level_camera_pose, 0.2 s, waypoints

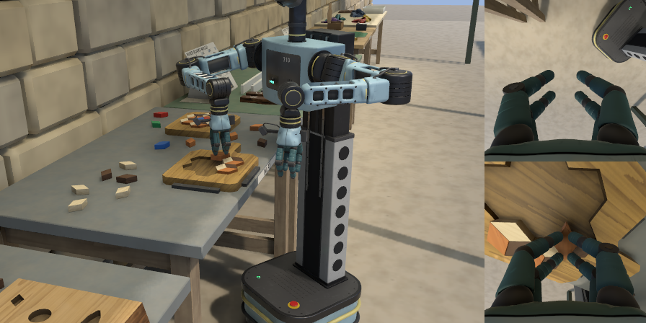R -85 607 1732, 0 100 0, -25 0 97, 6, tips 19 -10 130, 19 12 130, -19 11 130, -19 -11 130. L 128 557 1410, 0 100 0, 34 0 94, 31, tips 18 24 131, 19 -24 131, -19 -24 131, -19 24 131. Base. Camera 672, 0 35 94, 100 1 0
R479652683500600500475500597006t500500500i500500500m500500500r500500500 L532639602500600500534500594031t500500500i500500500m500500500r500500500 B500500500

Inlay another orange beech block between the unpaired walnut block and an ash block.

R480655683500600500475500597000t499508496i500486494m500485493r500515493 L532639603500600500535500594032
